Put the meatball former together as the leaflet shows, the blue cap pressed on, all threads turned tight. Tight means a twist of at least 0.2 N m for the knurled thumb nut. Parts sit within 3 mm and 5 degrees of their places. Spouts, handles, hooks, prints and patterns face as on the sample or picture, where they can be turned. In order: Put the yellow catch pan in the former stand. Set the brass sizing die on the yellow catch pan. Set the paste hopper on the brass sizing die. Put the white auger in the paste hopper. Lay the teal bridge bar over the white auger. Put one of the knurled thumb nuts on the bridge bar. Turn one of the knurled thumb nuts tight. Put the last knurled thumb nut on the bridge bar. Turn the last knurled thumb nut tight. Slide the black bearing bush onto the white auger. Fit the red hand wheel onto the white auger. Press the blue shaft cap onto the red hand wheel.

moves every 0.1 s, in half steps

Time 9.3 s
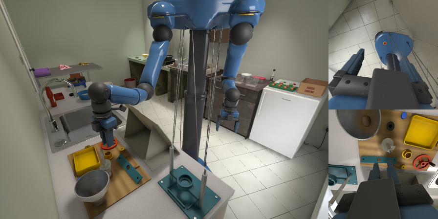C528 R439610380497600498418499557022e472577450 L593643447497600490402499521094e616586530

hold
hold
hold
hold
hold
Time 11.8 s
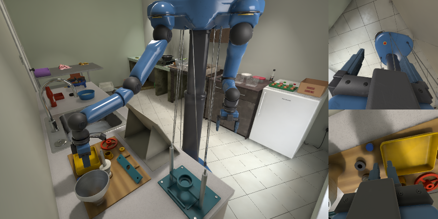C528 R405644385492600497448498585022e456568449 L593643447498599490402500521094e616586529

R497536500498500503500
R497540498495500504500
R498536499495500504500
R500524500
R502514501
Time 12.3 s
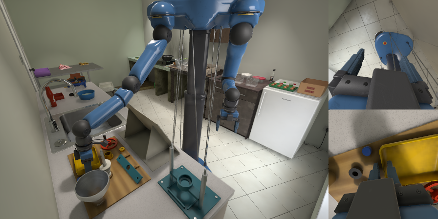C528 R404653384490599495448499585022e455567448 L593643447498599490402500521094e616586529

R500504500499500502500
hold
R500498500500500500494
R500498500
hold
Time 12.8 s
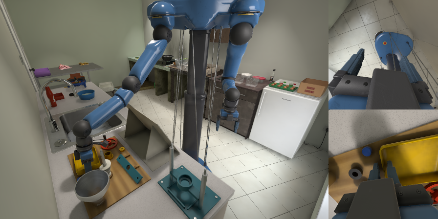C528 R404653384489599494448499585020e455567448 L593643447498599490402500521094e616586529

hold
R500500500500500500494
hold
R500498500500500500497
hold
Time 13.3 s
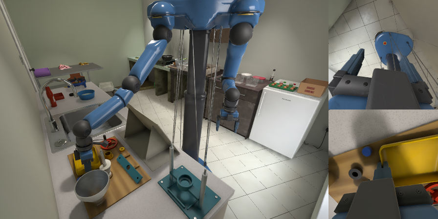C528 R404653384489599494448499585003e455567448 L593643447498599490402500521094e616586529

R500500500500500500497
hold
hold
R502484501501500498500
R502466501502500497500
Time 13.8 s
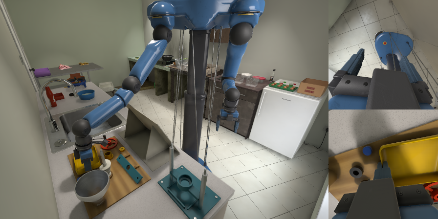C528 R404651384491599495448500585002e455567448 L593643447498600490402500521094e616586529

R506444499505496496504
R514426498505494496500
R523412494504490498500
R533404491503486500500
R542402486501482498500
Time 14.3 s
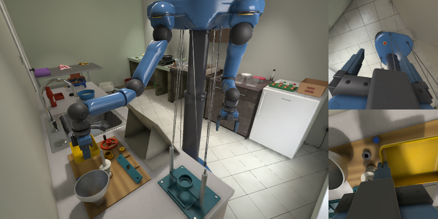C528 R410629383493600497440498580002e459572451 L593643447498600490402500521094e616586529

R547408482501480498500
R552414478500476500500
R558418473499474502500
R566428468497474500500
R573438463497474500500
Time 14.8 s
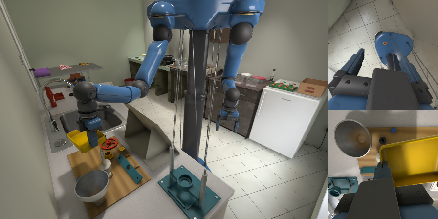C528 R426607376494600493423499564002e465572447 L592643447498600490402500521094e616586529

R579452458499472502500
R583462456499470502500
R586472458497472500500
R589480457497472500500
R590484458500472500500
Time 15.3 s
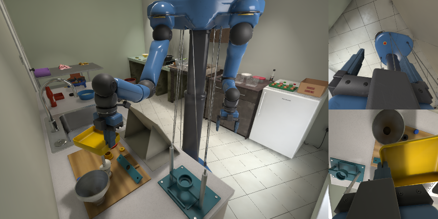C528 R450598364495599490409499541002e475570441 L593643447498600490402500521094e616586529

R591484461500472500500
R594486464498472499500
R596488468498472499500
R597488470499474502500
R597488473499474502500
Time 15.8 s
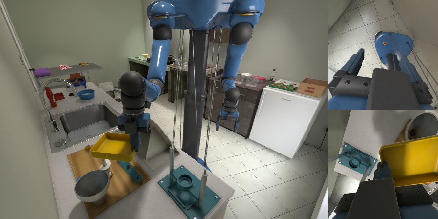C528 R477595354497599488401499515002e487567435 L593643447498600490402500521094e616586529

R599490477498474499500
R600492483498474499500
R601494488500474500500
R604496495500474500500
R604500505500476500500
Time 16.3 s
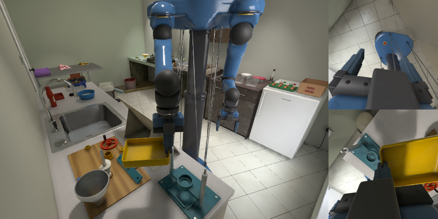C528 R505594351501599488400499490002e499564432 L593643447498600490402500521094e616586529

R603504514498478499500
R600506524498480499500
R597510532500480500500
R594516540500482500500
R591522545498484499500
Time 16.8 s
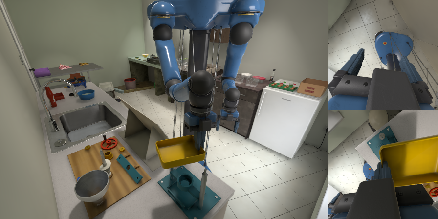C528 R532597359503599487404499472002e512569437 L593643447498600490402500521094e616586529

R588530549498484499500
R582538553500484500500
R573546556500484500500
R566556556500484500500
R555568554500484500500
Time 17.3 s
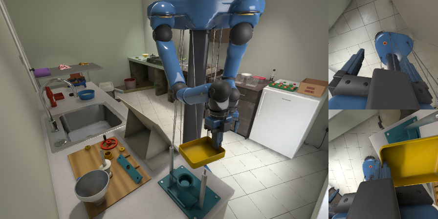C528 R553610374505599487410499457002e520578449 L593643447498600490402500521094e616586529

R545576551500482500500
R533584547500482500500
R523590543502484501500
R512594535502484501500
R502594526500484500500
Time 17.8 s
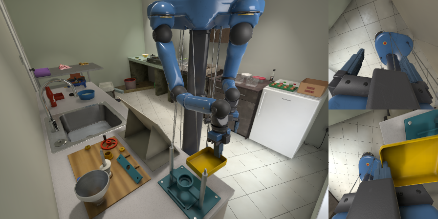C528 R560635385507599489418499443002e520586461 L593643447498599490402500521094e616586529

R492584514500486500500
R485570504500490500500
R481548496
R483526493500498500500
R489510495
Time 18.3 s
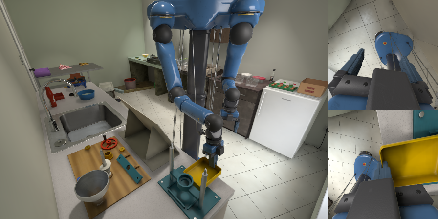C528 R556649385508599490422500438002e517588463 L593643447498600490402500521094e616586529

hold
hold
hold
hold
R493506493
R483514483498498499500
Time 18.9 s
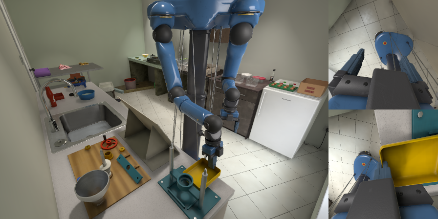C528 R555651384508599490422500437002e517587463 L593643447498599490402500521094e616586529

R473512476
R465508473
R464502472
R464500472
R464500472
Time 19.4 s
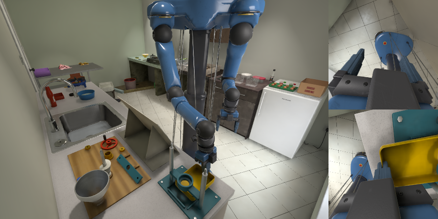C528 R546652377509599490422500437002e514585458 L593643447498599490402500521094e616586529

R465500473
R470502476
R480504483
R489502492
hold
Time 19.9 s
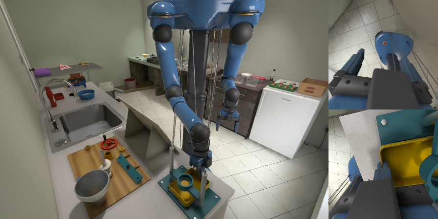C528 R540653372508599490422500437002e512583454 L593643447498599490402500521094e616586529

hold
hold
R500500500500500500514
hold
hold
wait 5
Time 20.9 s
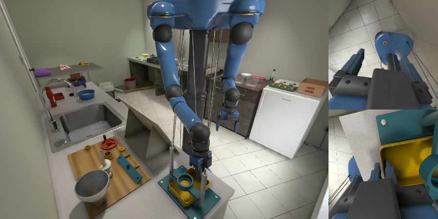C528 R540653372508599490422500437016e512583454 L593643447498599490402500521094e616586529

R499484502
R499464502
R494448501
R486436500502502501536
R468432490503508502500
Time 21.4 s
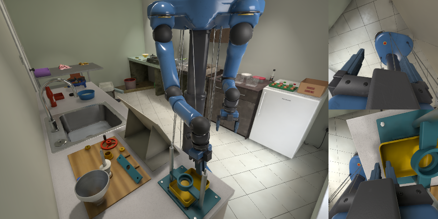C528 R538642372508599490422500437016e511584455 L593643447498599490402500521094e616586529

R447432478503512502500
R430438468505514503500
R418446464507518505500
R409454465507520505500
R407458469508518503500
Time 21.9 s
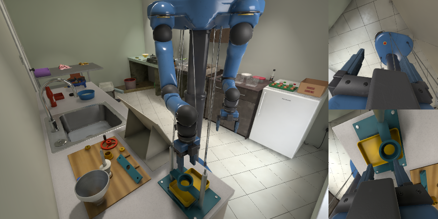C528 R519626364503600493413500450052e505578446 L593643447498599490402500521094e616586529

R405460472508518503500
R401462477507520505500
R399466483507520505500
R399468487508518503500
R400470493508518503500
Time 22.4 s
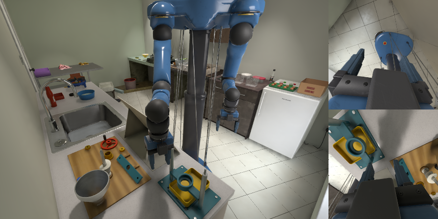C528 R491616358500600500406500466052e494570437 L593643447498599490402500521094e616586529

R398472499508518503500
R397474503508518503500
R397476511508518503500
R397478518508518503500
R398480523508518503500
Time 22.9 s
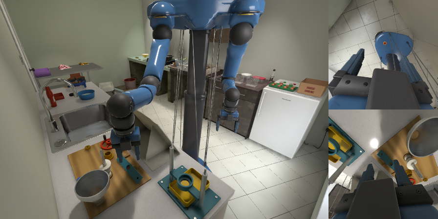C528 R462609360499600508401500483052e481562432 L593643447498599490402500521094e616586529

R400482530509518501500
R401486536509516501500
R402490541509518501500
R405496548509518501500
R410504554512518501500
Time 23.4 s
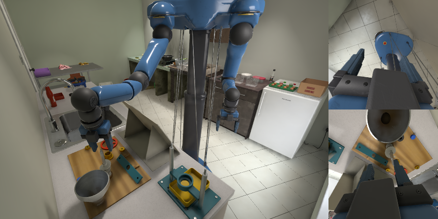C528 R435606370500599516400500500052e467557434 L593643447498599490402500521094e616586529

R417514562513520499500
R427524569513520499500
R439538572514520500500
R458554573516520499500
R477568574517520497500
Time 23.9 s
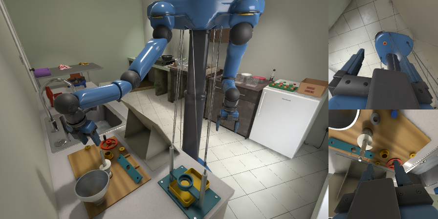C528 R417615389506596529402500520052e456558440 L592643447498599490402500521094e616586529

R498576569517520497500
R511578561514518498500
R520572551512514496500
R523562541510510497500
R518544527506506499500
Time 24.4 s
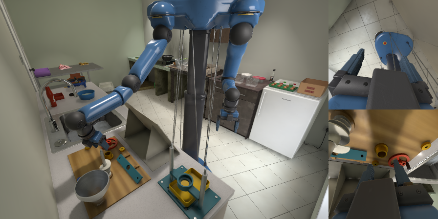C528 R419635405514591540406500534052e456565446 L593643447498599490402500521094e616586529

R511530515
R505514506
R503504502501500498500
hold
hold
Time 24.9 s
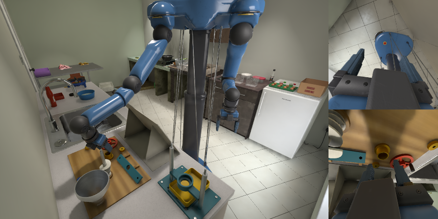C528 R421640407515590541406500535052e456566446 L593643447498599490402500521094e616586529

R499512504
R500526507499502502500
R502536511
R504540512498500499500
R503536510
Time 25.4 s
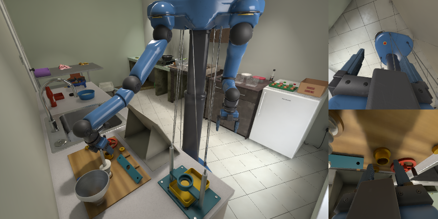C528 R421647409515590540407500536052e456566447 L593643447498599490402500521094e616586529

R501524506
R500512503
hold
hold
R500498500500500500494
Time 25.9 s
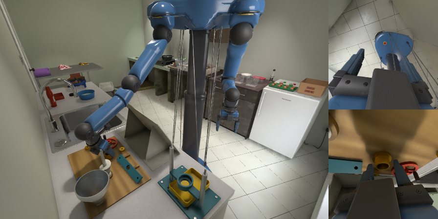C528 R422650410516590540407500536052e455565446 L593643447498600490402500521094e616586529

hold
R500500500500500500494
R500500500500500500494
R500500500500500500494
R500500500500500500494
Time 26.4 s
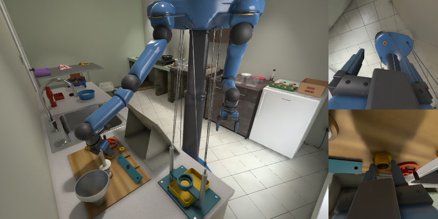C528 R422651410516590540407500536037e455565446 L593643447498600490402500521094e616586529

R502498501500500500494
R502498501500500500494
hold
R500498497499500502494
hold
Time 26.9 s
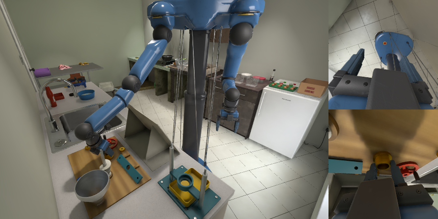C528 R422651410515591540407500536037e455565446 L593643447498600490402500521094e616586529

R500498500500500500500
hold
hold
hold
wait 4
R500484500501500498500
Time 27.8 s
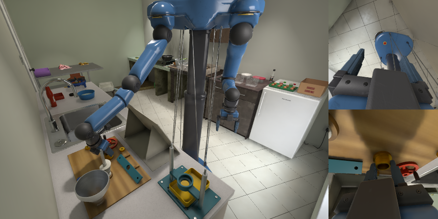C528 R422650410516590540407500536037e455565446 L593643447498600490402500521094e616586529

R498470499
R497468498503494500500
R493470493503488500500
R487462484501480498500
R485454477500472500500
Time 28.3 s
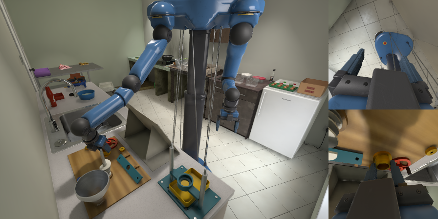C528 R419641407511590543403501525037e456565446 L593643447498599490402500521094e616586529

R484448471502468501500
R483446468500466500500
R483444466500464500500
R485444465500462500500
R488444462500462500500
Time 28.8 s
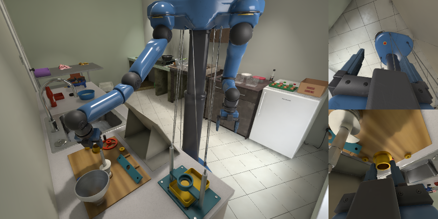C528 R415626398496590544400500490037e457560440 L593643447498600490402500521094e616586529

R490444461500464500500
R494444459500464500500
R500444458500464500500
R508444457500464500500
R518444454499464502500
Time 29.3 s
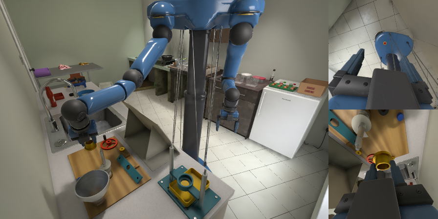C528 R415611386481590540410500457037e461555435 L592643447498600490402500521094e616586529

R532450454499464502500
R548460456500464500500
R563476459500464500500
R573488459500466500500
R579500460500466500500
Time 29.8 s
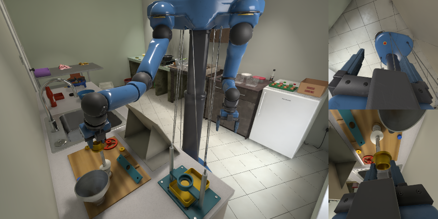C528 R431604374469590531430500429037e472558432 L593643447498600490402500521094e616586529

R583508463500466500500
R583512466500466500500
R582514467500466500500
R583516468500466500500
R584518471500466500500
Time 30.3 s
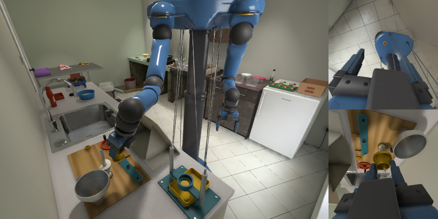C528 R454608364460590519457500410037e486563432 L593643447498600490402500521094e616586529

R583520473498466499500
R584520474498466499500
R587520478500466500500
R587520481500466500500
R588522483501466498500
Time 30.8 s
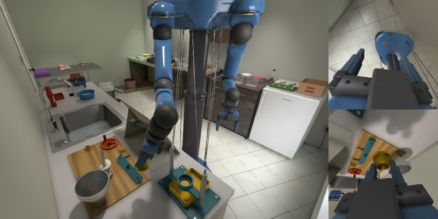C528 R477614358457590505489500401037e499567434 L593643447498600490402500521094e616586529

R588524486501466498500
R589522489498466499500
R589522492498466499500
R589524495500466500500
R587524498500468500500
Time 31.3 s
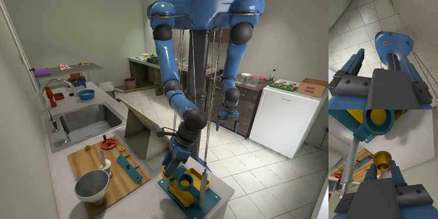C528 R502622355458590491522500402037e510570438 L593643447498600490402500521094e616586529

R582524502501470498500
R571522503501474498500
R551520504498480499500
R534516504498488499500
R516516502500494500500
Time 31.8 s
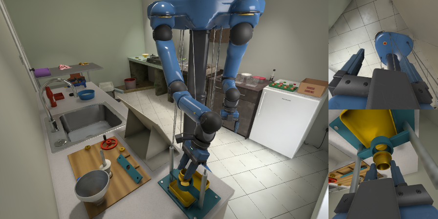C528 R517628356461590483540500408037e516573442 L593643447498600490402500521094e616586529

R504516501
hold
R500500500
hold
hold
R500504503
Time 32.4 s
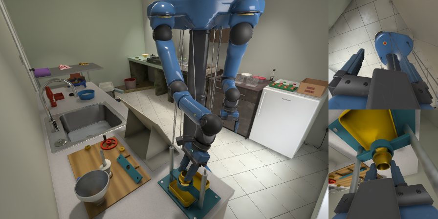C528 R517630356461590483540500408037e517572442 L593643447498600490402500521094e616586529

R503512502
R503518502
R502518501
R500518500
R500516500
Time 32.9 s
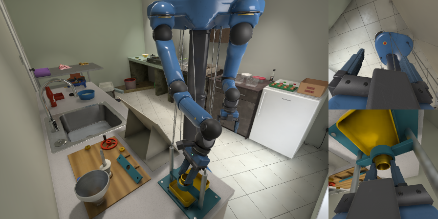C528 R518635356461590483540500408037e517572442 L593643447498600490402500521094e616586529

R499508502
hold
hold
R500502500500500500512
hold
hold
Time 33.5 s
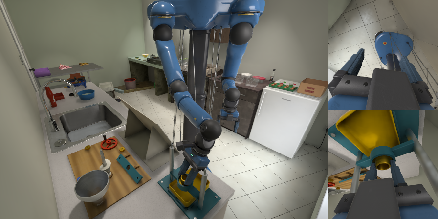C528 R518636356460590483540500408037e517572441 L593643447498599490402500521094e616586529

hold
hold
hold
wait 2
R503486502
R508472503
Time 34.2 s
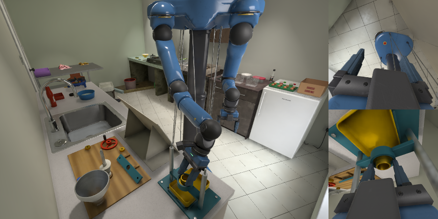C528 R518635356461590483540500408049e517572442 L593643447498599490402500521094e616586529

R506472502500502500500
R499480502501506498494
R487486501502512494500
R478488499503520492494
R471490496504526491494
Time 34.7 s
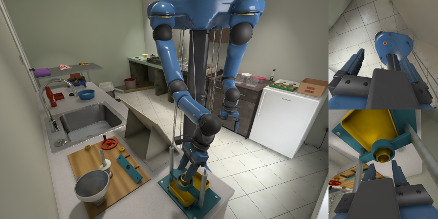C528 R516629357462592488531500405043e516571440 L593643447498599490402500521094e616586529

R466490496504530488500
R463490496502532487494
R463490496502534487494
R462490498502534487500
R462490495499534487494
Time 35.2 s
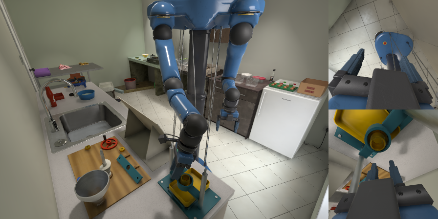C528 R506627355472596500501500400031e509566434 L593643447498599490402500521094e616586529

R462492495499534487500
R460490494499534487497
R459492496496534488500
R457492494495534489500
R456494496497534490500
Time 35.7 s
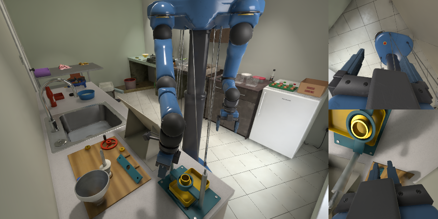C528 R495625354485599505468500405022e500563431 L593643447498600490402500521094e616586529

R455494495495534489500
R451496497495534489500
R449496496496534492500
R450496494495534494500
R452496495493534493500
